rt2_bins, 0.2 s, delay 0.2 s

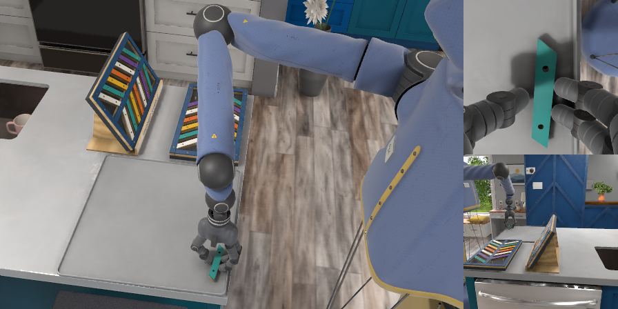R 547 22 947, 0 0 -100, -99 12 0, 24, tips 0 -24 176, 15 23 178, -15 23 178. Base. Camera 483 885 2149, 4 -74 -67, -99 -11 6

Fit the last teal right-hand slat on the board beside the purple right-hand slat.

0 128 128 128 128 128 128 250 128 129 128 128 127 128 128 127 128 128 128 128
